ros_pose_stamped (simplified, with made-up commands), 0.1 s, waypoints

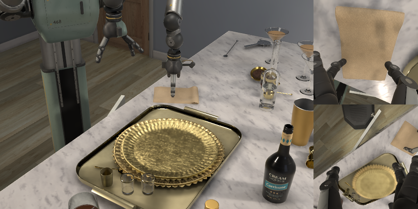R 478 86 265, 0 0 -100, 0 100 0, 126, tips 0 -76 145, 23 103 129, 0 74 147, -23 103 129. L 448 371 40, 0 0 -100, 86 -51 0, 95, tips 0 57 145, 23 -103 129, 0 -56 146, -23 -103 129. Camera 1801 -417 861, -77 40 -50, 46 89 0
right_pose: {position: {x: 0.4782, y: 0.0862, z: 0.2651}, orientation: {x: 0.000, y: -1.000, z: 0.000, w: 0.001}}
right_gripper: {position: 0.1261}
right_thumb: {thumb_x: 0.0000, thumb_y: -0.0755, thumb_z: 0.1450}
right_index: {index_x: 0.0230, index_y: 0.1027, index_z: 0.1289}
right_middle: {middle_x: 0.0000, middle_y: 0.0736, middle_z: 0.1467}
right_ring: {ring_x: -0.0230, ring_y: 0.1027, ring_z: 0.1289}
left_pose: {position: {x: 0.4481, y: 0.3712, z: 0.0404}, orientation: {x: -0.869, y: -0.494, z: 0.001, w: 0.002}}
left_gripper: {position: 0.0949}
left_thumb: {thumb_x: 0.0000, thumb_y: 0.0571, thumb_z: 0.1446}
left_index: {index_x: 0.0230, index_y: -0.1025, index_z: 0.1292}
left_middle: {middle_x: 0.0000, middle_y: -0.0556, middle_z: 0.1463}
left_ring: {ring_x: -0.0230, ring_y: -0.1025, ring_z: 0.1292}

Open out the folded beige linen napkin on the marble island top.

right_pose: {position: {x: 0.4782, y: 0.0866, z: 0.2649}, orientation: {x: 0.000, y: -1.000, z: 0.000, w: 0.000}}
right_thumb: {thumb_x: 0.0000, thumb_y: -0.0753, thumb_z: 0.1451}
right_index: {index_x: 0.0230, index_y: 0.1018, index_z: 0.1294}
right_ring: {ring_x: -0.0230, ring_y: 0.1018, ring_z: 0.1294}
left_pose: {position: {x: 0.4478, y: 0.3713, z: 0.0293}, orientation: {x: -0.869, y: -0.494, z: 0.002, w: 0.002}}
left_gripper: {position: 0.0944}
left_thumb: {thumb_x: 0.0000, thumb_y: 0.0573, thumb_z: 0.1450}
left_index: {index_x: 0.0230, index_y: -0.1025, index_z: 0.1293}
left_middle: {middle_x: 0.0000, middle_y: -0.0554, middle_z: 0.1469}
left_ring: {ring_x: -0.0230, ring_y: -0.1024, ring_z: 0.1293}
